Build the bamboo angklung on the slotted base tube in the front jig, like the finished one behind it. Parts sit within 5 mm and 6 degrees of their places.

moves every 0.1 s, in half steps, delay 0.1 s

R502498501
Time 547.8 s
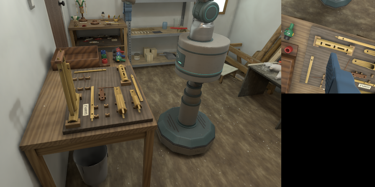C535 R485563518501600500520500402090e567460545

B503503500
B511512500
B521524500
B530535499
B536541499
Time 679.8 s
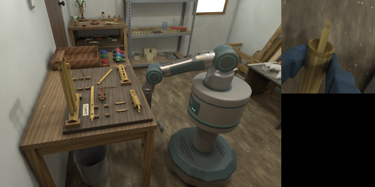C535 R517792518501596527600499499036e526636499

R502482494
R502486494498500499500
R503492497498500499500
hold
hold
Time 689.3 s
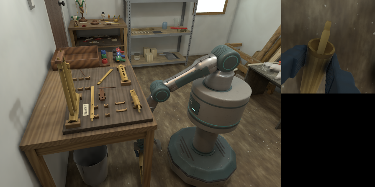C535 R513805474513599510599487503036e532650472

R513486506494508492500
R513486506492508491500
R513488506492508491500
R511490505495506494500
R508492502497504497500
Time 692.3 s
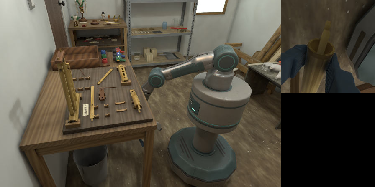C535 R524790487538585464592461504036e530645504

R521464512484494499500
R521460512485494500500
R524456511486494498500
R524452511486492498500
R528450512487492501500
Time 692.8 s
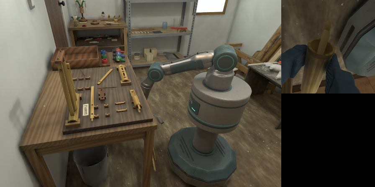C535 R529781490540579454591461514036e530639512

R526446512489492501500
R526440510489494501500
R527436508492494500500
R529430508494494500500
R529426506495492503500
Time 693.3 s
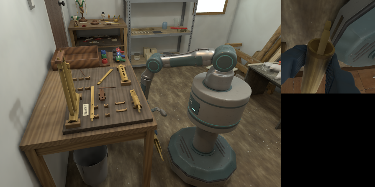C535 R536767493542575449591464523036e528625519

R527422506497494503500
R526420505498494501500
R526416505498494501500
R524412505498494501500
R522408504498496501500
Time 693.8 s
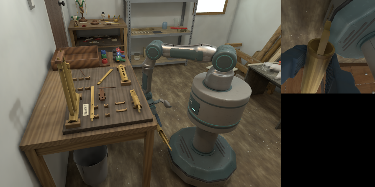C535 R544745495543575450590468529036e527599524

R520406504
R516406503498498499500
R512404501
R508404500498498499500
R506404500
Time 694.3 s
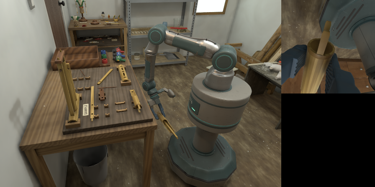C535 R548720496543575450590469531036e531575524

R504404499
R504402499
R503404497
R501404496499502498500
R497404495
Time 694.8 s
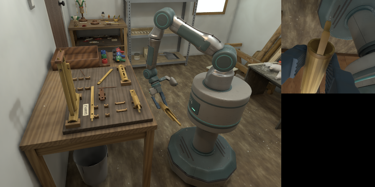C535 R549698496543575450590470531036e538557521

R495404494501502498500
R496404491501504498500
R495404490499504498500
R493404490499504498500
R490404491499504498500
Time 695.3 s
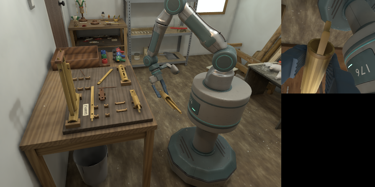C535 R547671494542575449590468528036e553533513

R491406489499504498500
R491410489499506498500
R489414486499508498500
R487416486499508498500
R487420486499510498500
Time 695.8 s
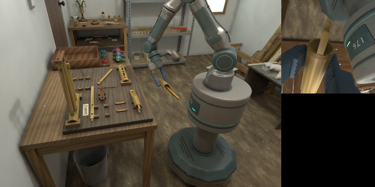C535 R544650492541575447591467524036e565522507

R486426483499510498500
R486432483498510499500
R486436483498510499500
R488438484498512499500
R490442485498510499500
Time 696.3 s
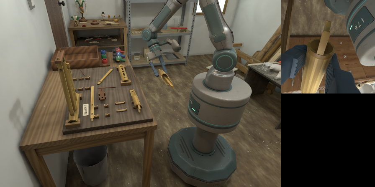C535 R540632488537574444593465516036e576514502

R491450487498508499500
R491458489498508499500
R494466492
R496472493500504500500
R497480495500504500500
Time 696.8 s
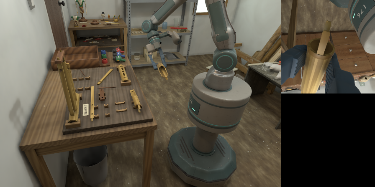C535 R538620486533573441593465509036e583510499

R499486496
hold
hold
hold
hold
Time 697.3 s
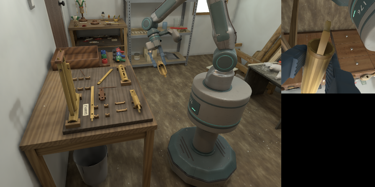C535 R537617485532573440593465507036e584509498

hold
R502498499
hold
hold
R502498499
